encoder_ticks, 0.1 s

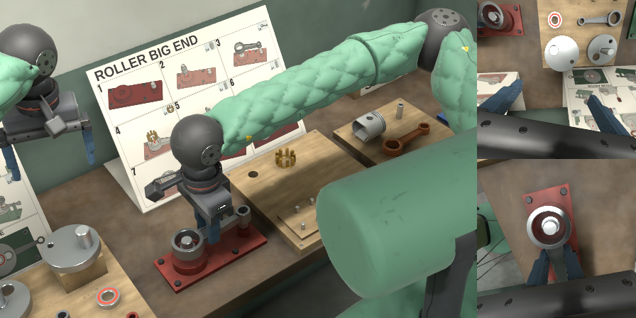R joints 102 14 -87 119 -80 87 -1, 547 203 915, 0 0 -100, 96 28 0, 25. L joints 145 66 -119 120 113 -101 51, 629 431 1083, 2 5 -100, -2 100 5, 110. Torso joints 479. Camera -211 351 1743, 73 -21 -65, -31 -95 -5
3212,2207,1053,3405,1135,3040,2037,25,3700,2797,696,3409,3331,899,2624,110,479

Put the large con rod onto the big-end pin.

3213,2207,1044,3406,1132,3032,2036,0,3700,2798,695,3409,3332,897,2622,110,479
